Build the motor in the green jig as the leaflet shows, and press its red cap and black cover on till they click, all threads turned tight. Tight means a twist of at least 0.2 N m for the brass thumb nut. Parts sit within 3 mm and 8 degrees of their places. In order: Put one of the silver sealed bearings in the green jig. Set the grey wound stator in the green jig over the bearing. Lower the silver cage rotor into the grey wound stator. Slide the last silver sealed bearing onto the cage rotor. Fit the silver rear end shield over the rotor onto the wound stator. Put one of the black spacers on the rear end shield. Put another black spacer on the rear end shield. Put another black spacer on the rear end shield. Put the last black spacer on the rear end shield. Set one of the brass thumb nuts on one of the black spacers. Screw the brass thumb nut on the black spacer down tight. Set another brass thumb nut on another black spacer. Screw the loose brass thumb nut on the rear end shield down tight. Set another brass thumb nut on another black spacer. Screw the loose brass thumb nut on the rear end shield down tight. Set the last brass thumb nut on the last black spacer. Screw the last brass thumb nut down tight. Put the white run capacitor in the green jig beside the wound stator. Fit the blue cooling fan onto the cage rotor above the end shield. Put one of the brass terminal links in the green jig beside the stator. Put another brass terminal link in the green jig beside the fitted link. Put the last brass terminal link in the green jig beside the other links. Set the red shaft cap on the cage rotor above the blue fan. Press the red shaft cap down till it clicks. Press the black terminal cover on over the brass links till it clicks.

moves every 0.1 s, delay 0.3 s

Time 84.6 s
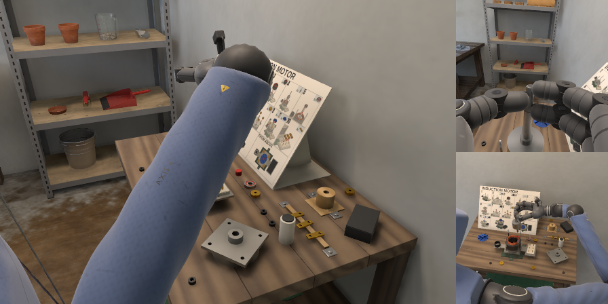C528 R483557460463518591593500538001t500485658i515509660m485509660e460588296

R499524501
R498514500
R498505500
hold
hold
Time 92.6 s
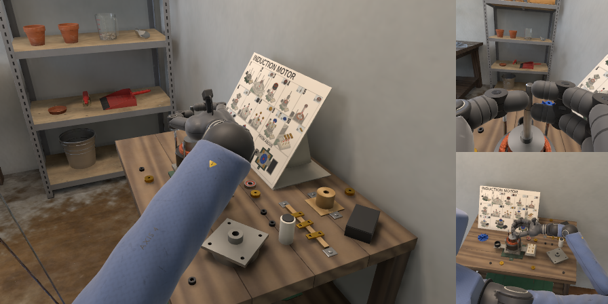C528 R479584460464513592593499537001t500485659i515508659m485509661e449601291

R499503500
R498503500
R498503500
R499503500
R499504501
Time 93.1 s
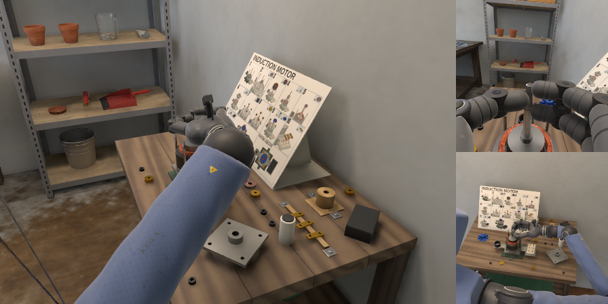C528 R479587460464513592593499537001t500485659i515508659m485509661e448602291

R499504501
R499503500
R499502500
R499503500t500517487i500488493
R499502500
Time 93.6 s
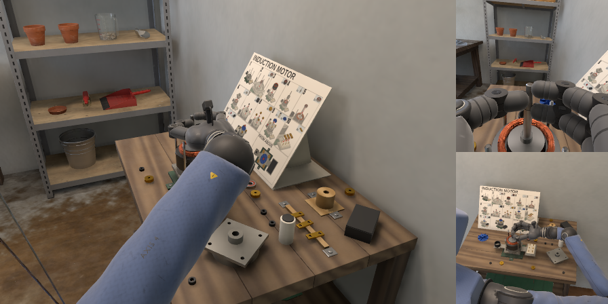C528 R479590460464513592593499537001t500485659i515508659m485509661e447603291

hold
hold
R498498501t500513491i500491495m500489493
Rt500505497i500497499m500496498
Rt500499500i500501500m500501500
R499496500t500498500i500502500m500502500
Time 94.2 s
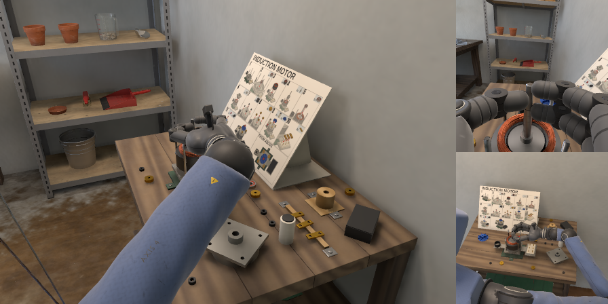C528 R479592460464513592593499537001t500485659i515508659m485509661e447603291

R499491500t500496500i500504500m500504500
R499483501500500500500t500495500i500505500m500505500
R499468501t500489500i500513500m500513499
R500454501499500499500t500483501i500520501m500520500
R502453501495499498500t500487501m500517500
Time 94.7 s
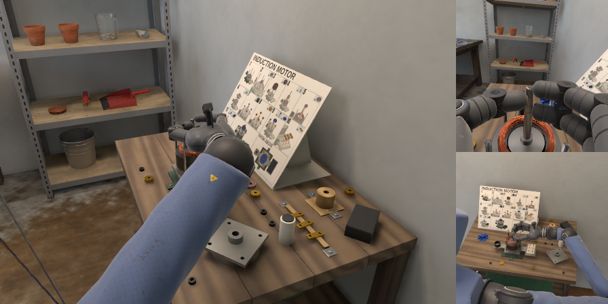C528 R479590460464513592593498537006t500483659i515510660m485511661e447603291

R505459501491498496500i500511500
R507471502488496495500
R507484502486495494500
R507490501485495493500t500501499
R508493500485495493500
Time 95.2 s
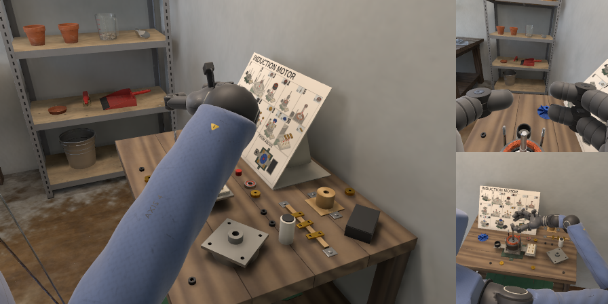C528 R481570460463521591592498538043t500466660i515531660m485531661e456592295

R508498500485493492500
R507501500484492491500
R508502500484492491500
R507503501486492491500
R506504501488492492500e515464523
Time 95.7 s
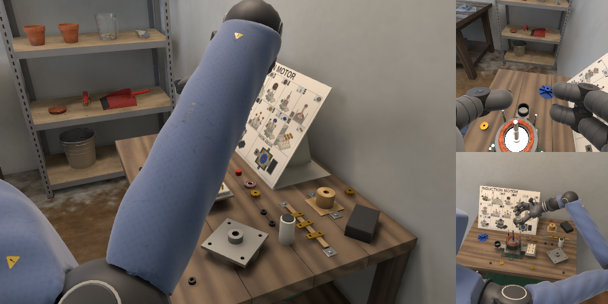C528 R486566460459548578588498548044t500466659i515533660m485533660e472571306

R505505500489492493500e512458518
R505505500490492493500e509449513
R505506501490492492500e507445513
R507508500490491491500e506446515
R507510500491489490500e504447521
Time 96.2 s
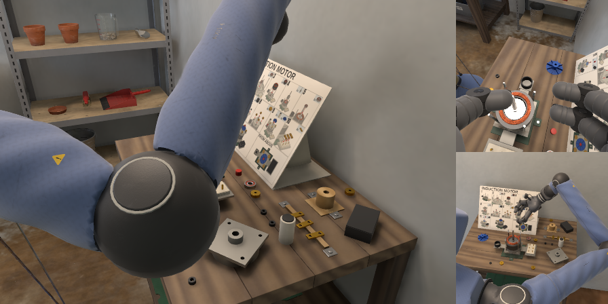C528 R490570459457570557579499561044t500466659i515533660m485533660e482549320

R507511500491488490500e503449525
R509514500490485488500e502447532
R511517500489480486500e501445540
R511521500490476485500e497444541
R511524499492474484500e493443540
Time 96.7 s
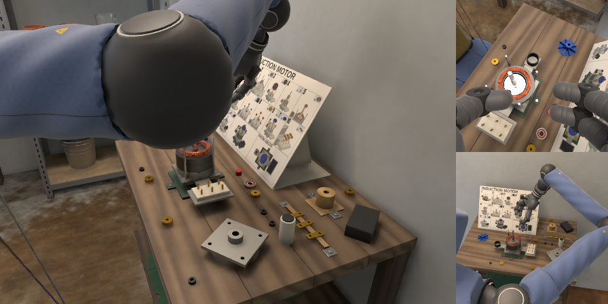C528 R494576458460585536566499576044t500466659i515533660m485533660e485520330

R511524498494472485500e492453535
R511524497496472486500e496476528
R511526498498471488500e500493520
R510527498500470490500e502500514
R510526499501469491500e502502509
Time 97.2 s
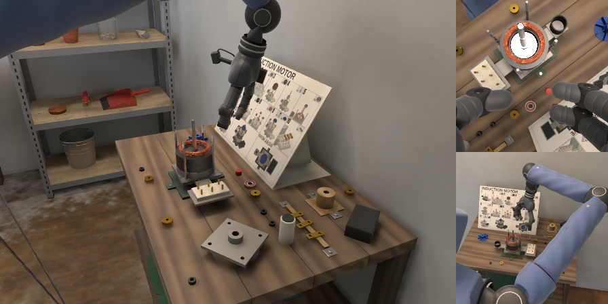C528 R502589457475597507525499597044t500466659i515533660m485533660e482490350

R509525498501470492500e502504505
R508524498502470494500e502505502
R508524498502469495500
R508524498502468496500
R508525498502469497500
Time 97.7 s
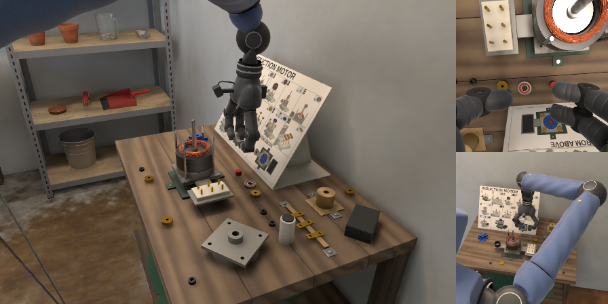C528 R509604455493600498468500595044t500466659i515533660m485533660e483488358

R506522498502472498500e503509499
R504518498502476499500e502505501
R502513499501483499500
R501508500500489499500
R500504500500494500500
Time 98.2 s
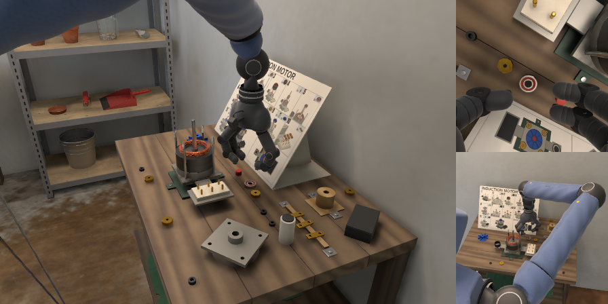C528 R514618454499600499420500561044t500466659i515533660m485533660e484492358

R499501500
hold
hold
R499499501t500502500i500499500m500499500
R499504502t500506500i500495500m500495500
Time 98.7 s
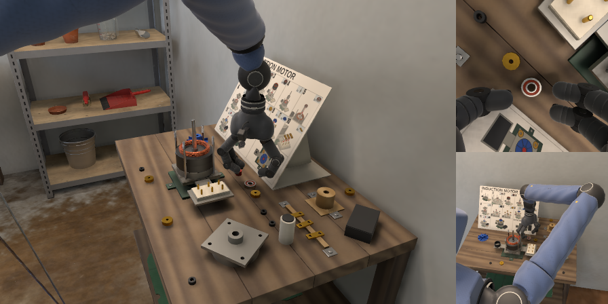C528 R515623453500600500410500544044t500466659i515533660m485533660e484493359

R499510502
R499515501t500505500i500495500m500495500
R499516500t500503500i500495500m500495500
R499512500t500502500i500495500m500495500
R498506501t500502499i500495500m500495499
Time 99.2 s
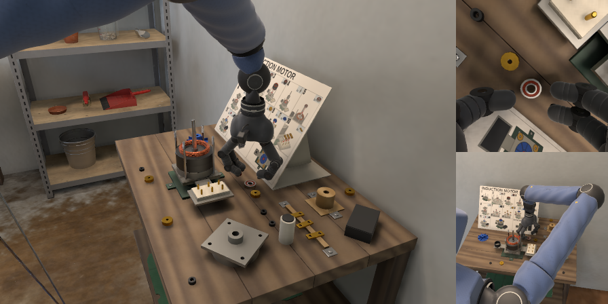C528 R515626454500600500410500544036t500471659i515529660m485529660e485494359

R498502501t500503499i500495500m500495499
Rt500503500i500495500m500495500
Rt500503500i500495500m500495500
Rt500504500i500495500m500495500
Rt500500499i500500499m500499500
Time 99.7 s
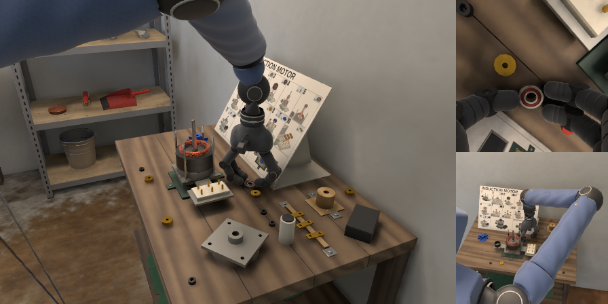C528 R515632454500600500410500544025t500474658i515522660m485522660e486498360

Rt500502498i500499499m500498499
Rt500504497i500497498m500497498
hold
Rt500506498i500496499m500495498
hold
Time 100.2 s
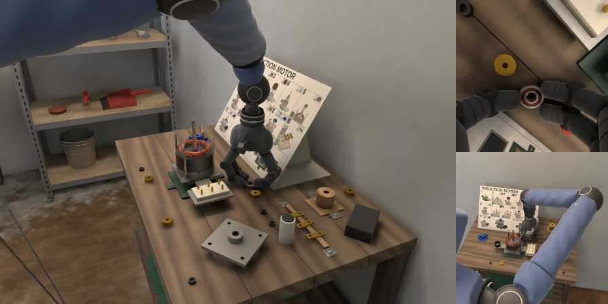C528 R515632454500600500410500544021t500475659i515519660m485519661e486498360

R499497500
R499496500
R499495501
R499494501
R498492501
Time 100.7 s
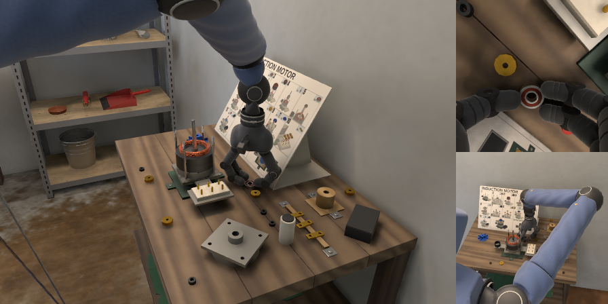C528 R515632454500600500410500544021t500476659i515519660m485520661e486498360

R498488500
R499484500e497491500
R499478501
R499471501
R498466501
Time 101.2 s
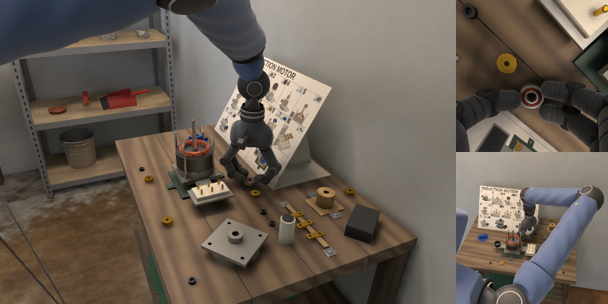C528 R515628454500600500410500544021t500476659i515519660m485520661e486496359

R497462501500501500500
R496460501500502500500e492480498
R496459501500502500500e491478499
R494460501499502500500e491480499
R494461502499503500500e492483499
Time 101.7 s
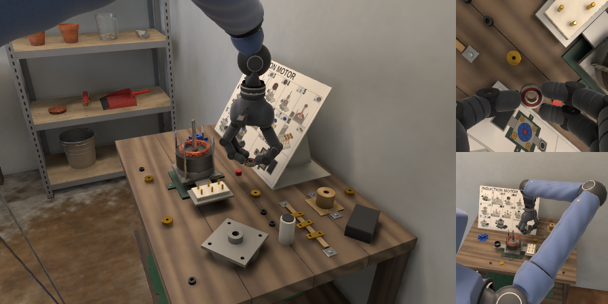C528 R515612454500600500411500545021t500476659i515519660m485520661e482487357

R493460503500504501500e491482498
R491461502500505501500
R489462502499506500500e489479500
R487465503499507500500e484471504
R484467504500508500500e485473503
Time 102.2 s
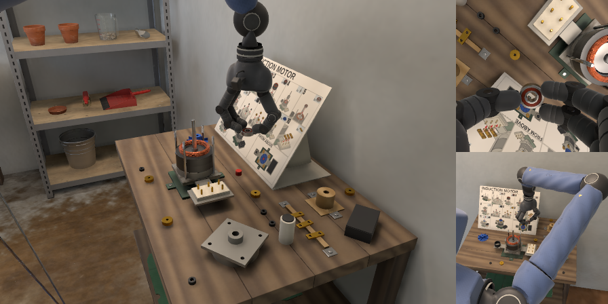C528 R512591454500600501413500549021t500476659i515519660m485520661e476475355

R480470504500510500500e489483499
R478475504500511500500
R476481504499513501500e491487500
R474490505499514501500e490484503
R473496506500514500500e494491501
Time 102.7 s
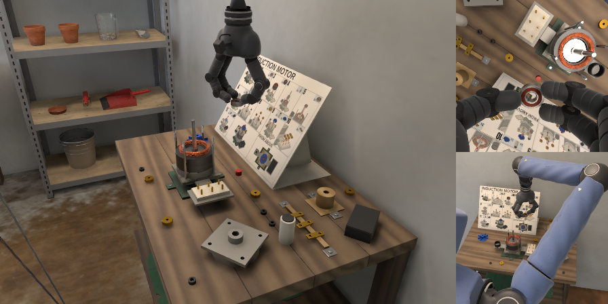C528 R505572455500600500421500562021t500476659i515519660m485520661e469461354

R472503505500514500500e501501498
R473508504500514500500e505507498
R475512505500514501500e507511500
R476515505500513501500e508512501
R479516504500510500500
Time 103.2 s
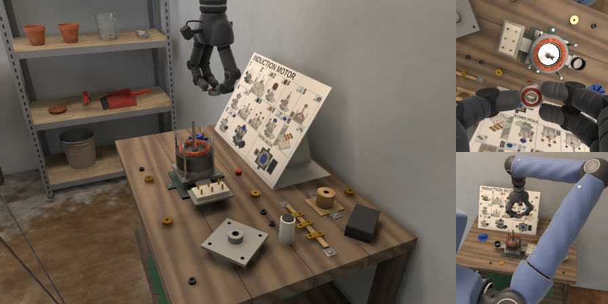C528 R491568457501600500440500580021t500476659i515519660m485520661e465456354

R484514503500508500500
R489510502500505501500
R494506501500503500500
R497502501500501500500
hold
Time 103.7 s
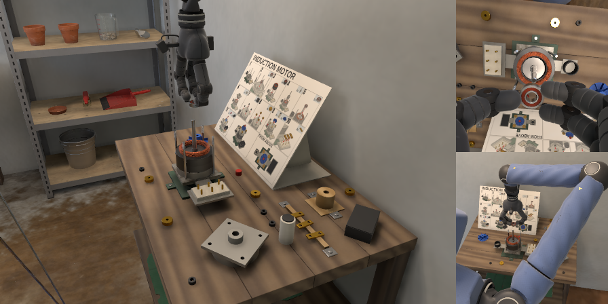C528 R479577459500600500460500592021t500476659i515519660m485520661e468460355

hold
hold
R499500501500500501500
R498502500499500504500
R498504500498500504500
R499505501499500502500
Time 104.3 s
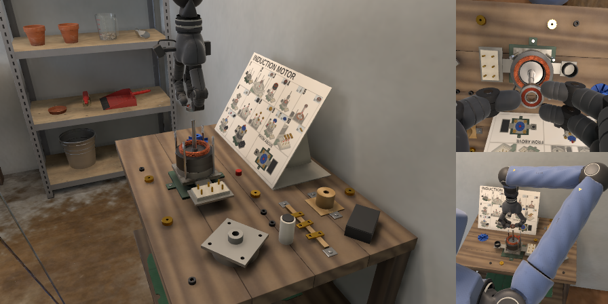C528 R478579459500600500462500592021t500476659i515519660m485520661e469462355

R499505501
R498504500
R498504500
R499504501
R499504501
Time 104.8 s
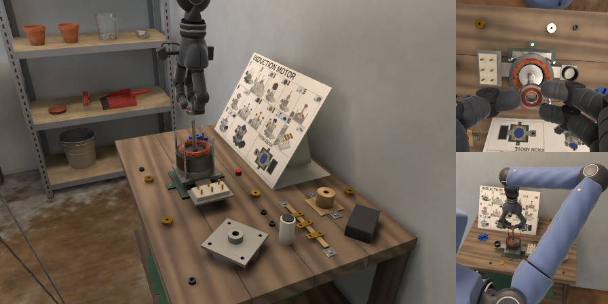C528 R478581459495600498462500592021t500476659i515519660m485520661e470464357

R498504501
R498504500e501502501
R499504500
R499504501
R499504501
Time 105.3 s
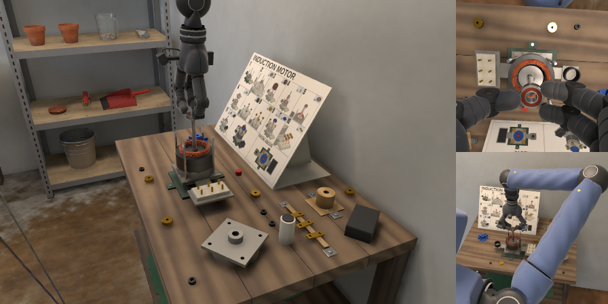C528 R478584459495600498462500592021t500476659i515519660m485520661e472466357

R498504501
R498504500
R498504500
R498504501
R499504501
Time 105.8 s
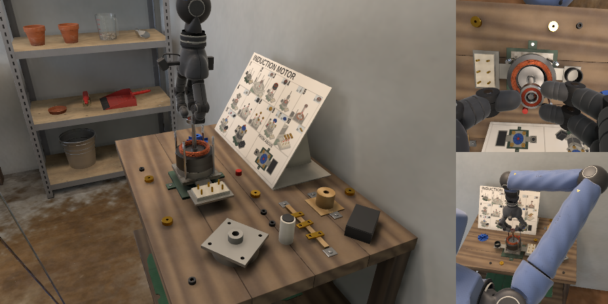C528 R478587459495600498462500592021t500476659i515519660m485520661e472467358

R499504501
R499504501
R499504501
R498504500
R498504500
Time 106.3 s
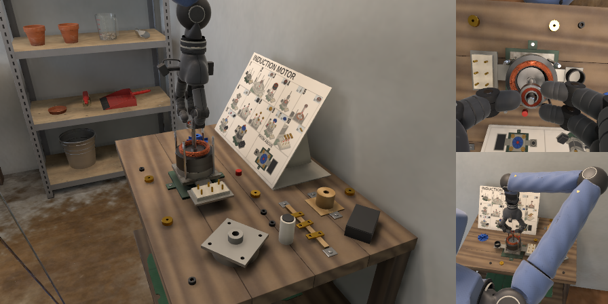C528 R478590459495600498462500592021t500476659i515519660m485520661e473469358

R499504501
R499505501
R498505501
R498504500
R499504500e501502501
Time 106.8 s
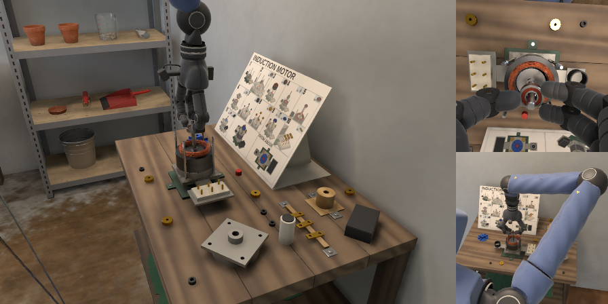C528 R478593459495600498462500592021t500476659i515519660m485520661e474471358

R499504501
R498504501
R498504501
R498504501
R498504500
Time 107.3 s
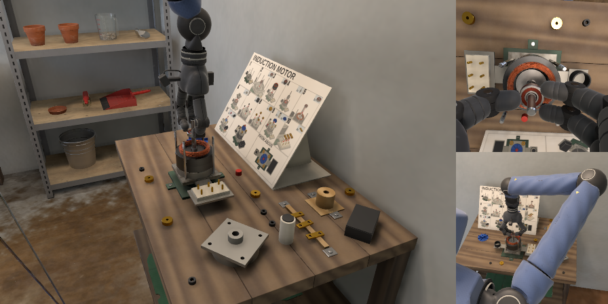C528 R478596459495600498462500592021t500476659i515519660m485520661e475472359

R498504500
R499504501
R498505501
R498505500
R499504500
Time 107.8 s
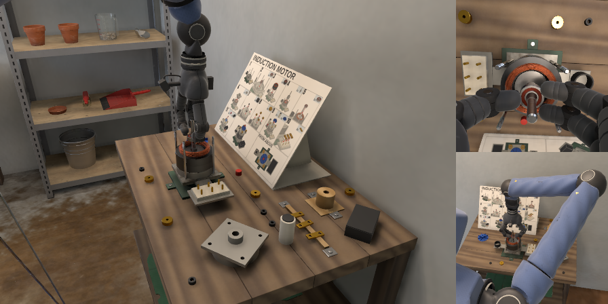C528 R478599459495600498462500592021t500476659i515519660m485520661e476474359

R499504501
R498504501
R498504501
R498504500
R498504500
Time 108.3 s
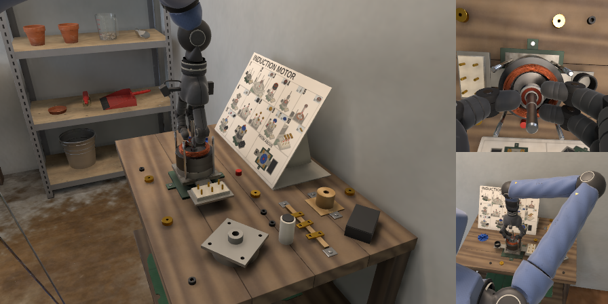C528 R478603459495600498462500592021t500476659i515519660m485520661e477476360

R498503500
hold
hold
R498499501
hold
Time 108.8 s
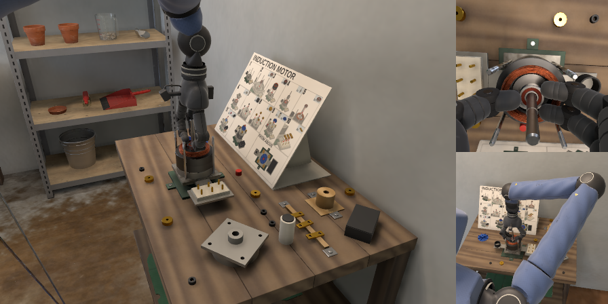C528 R478605459495600498462500592021t500476659i515519660m485520661e478478360

Rt500503499i500498499m500497499
Rt500501500i500499500m500499500
R499498500t500498500i500502500m500502500
Rt500497500i500503500m500503500
R499496501t500495500i500505500m500505500
R498492501t500497500i500507500m500506500
R498489501i500505500e497493499
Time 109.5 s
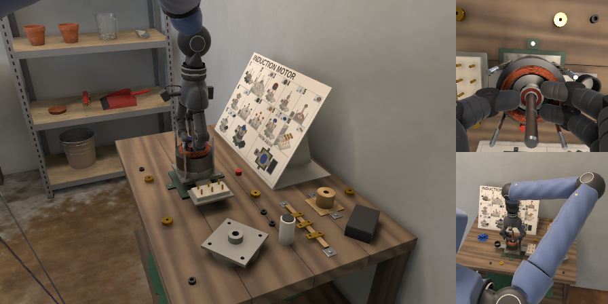C528 R478605459495600498462500592023t500475659i515520660m485520661e478478360

R499488501t500500499
R499490501m500501499
hold
hold
R499499500
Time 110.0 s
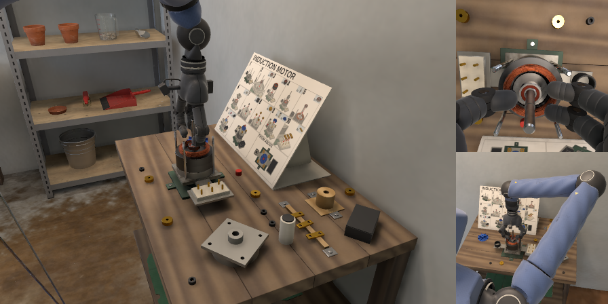C528 R478601459495600498462500592033t500471659i515526661m485527661e477475360

hold
R499495501t500492501i500508500m500508501
R499488501t500489507i500517512m500517513
R499477501t500480517i500522517m500522518
R498464501t500475516i500526514m500526514e489482494
R499457499t500473510i500526507m500525506e486477493
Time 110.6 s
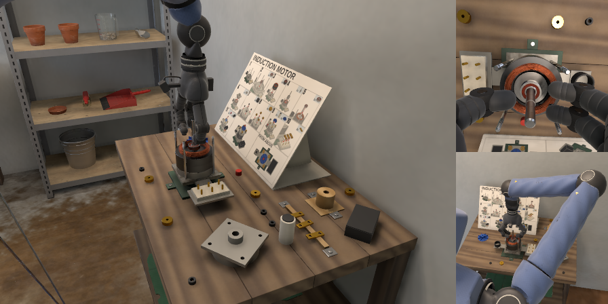C528 R478599459495600498462500592040t500467659i515530661m485531661e476474360

R500459496500499500500t500478503i500520502m500520501e487479491
R503467488500497500500m500512500
R508479477499494500500
R512492466500491499500
R515504456500488499500e494504461
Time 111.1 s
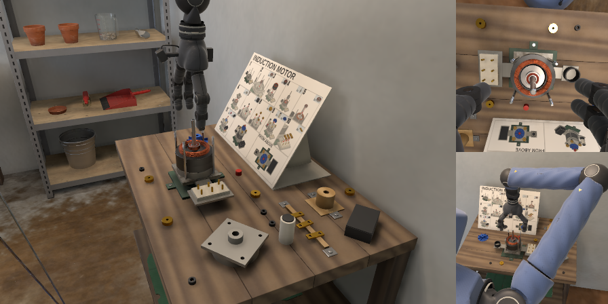C528 R478580458496600499461499592114t500431677i515568679m485568678e470464355

R517513451500487499500e494508460
R517518451500487499500e496513460
R516522453500487499500e497517461
R516526454500487499500e497518462
R515528454500488499500e497520464
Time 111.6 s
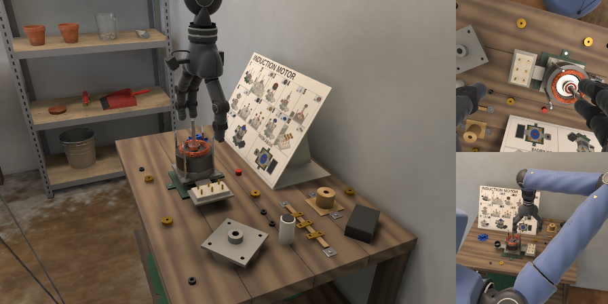C528 R487581435497600499443499582119t500429677i515570678m485570678e466463337

R515529455500488499500e496521465
R514530457500489499500e496523467
R514531459500489498500e497526468
R512530464500490498500e500536467
R509527472500493499500e501534473
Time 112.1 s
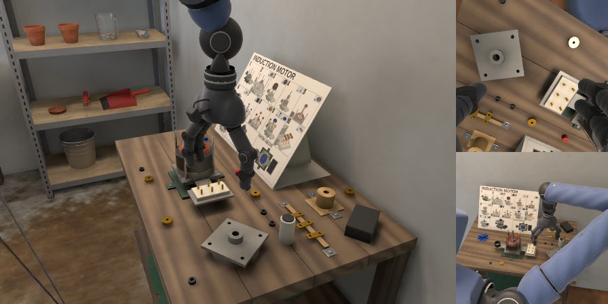C528 R496597409498600500424499566119t500429677i515570678m485570678e463473316

R506522481500496499500e501523484
R502514491500497499500
R499507497
R499502500
hold
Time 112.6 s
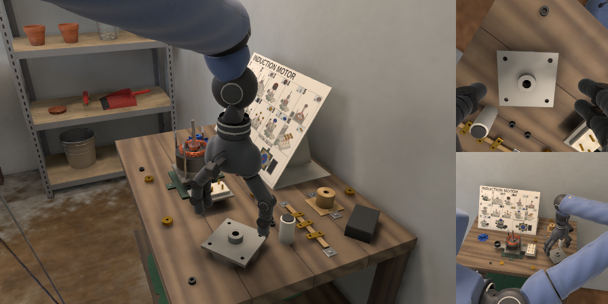C528 R503612393500600501416499554119t500429677i515570678m485570678e463487301

hold
hold
R500502500
R501507501
R502515501
R502519501e508521501
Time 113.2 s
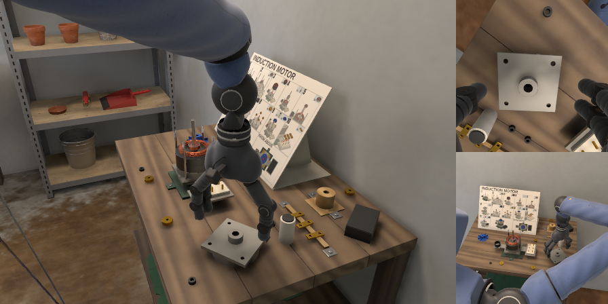C528 R503614393500600500415500553119t500429677i515570678m485570678e463489300

R501519501e508526498
R500515500e505520497
R498509500e503512499
R498504501
hold
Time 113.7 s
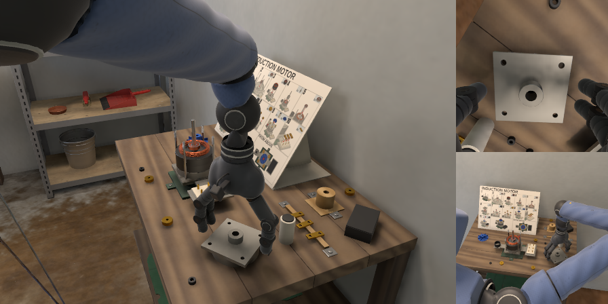C528 R504623393500600500416500554119t500429677i515570678m485570678e466496300

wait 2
Rt500509500i500493500m500492500
Rt500513500i500489500m500488500
Ri500489500m500488500
Rt500503500i500489500m500489500
Rt500499500i500498500m500496500
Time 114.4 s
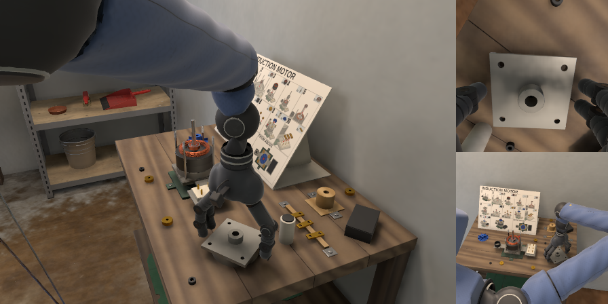C528 R504626393500600500416500554116t500430677i515569678m485569678e467499300

Rt500513500i500490500m500488500
Rt500527499i500482500m500481500
Rt500530498i500479499m500478499
Rt500535496i500474498m500472498
hold
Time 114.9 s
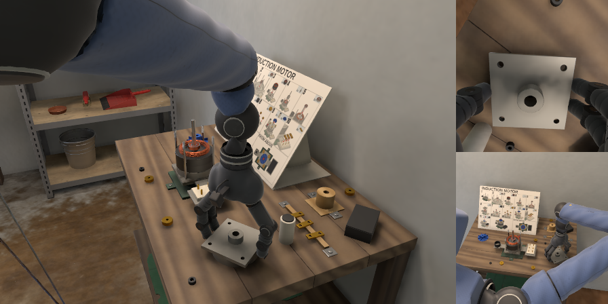C528 R504625393500600500416500553100t500436677i515559678m485559678e467499300

Rm500472497
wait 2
R499491501
R498480502
R496464507500502500500
R494450514499504500500e495477506
R491445523499506500500e497471514
R488446533500508500500e500472520
